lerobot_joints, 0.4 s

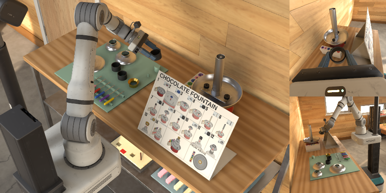R joints -33 35 99 -61 75 -47, 601 127 266, 35 -78 -51, -91 -41 -1, 49. Torso joints 532. Base. Camera -453 -906 1384, 50 53 -68, 71 -71 -3
{"j1.pos": -33.0, "j2.pos": 34.7, "j3.pos": 99.0, "j4.pos": -61.3, "j5.pos": 75.0, "j6.pos": -47.3, "grip.pos": 45, "t1.pos": 531.6, "forward.pos": 0.0, "left.pos": 0.0, "turn_left.pos": 0.0}

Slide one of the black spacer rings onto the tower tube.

{"j1.pos": -21.8, "j2.pos": 32.7, "j3.pos": 96.5, "j4.pos": -68.3, "j5.pos": 72.4, "j6.pos": -54.1, "grip.pos": 36, "t1.pos": 531.6, "forward.pos": 0.0, "left.pos": 0.0, "turn_left.pos": 0.0}
